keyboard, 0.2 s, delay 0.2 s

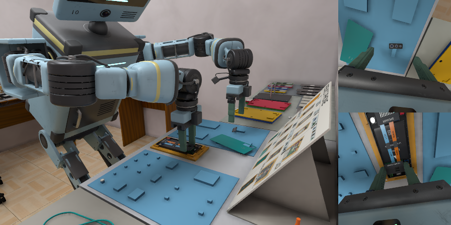R 44 316 641, 0 100 0, 58 0 82, 45. L 244 276 792, 0 100 0, 58 0 82, 100. Base. Camera 1098, -2 31 95, 100 5 0

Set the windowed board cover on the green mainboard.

R> f1 x4
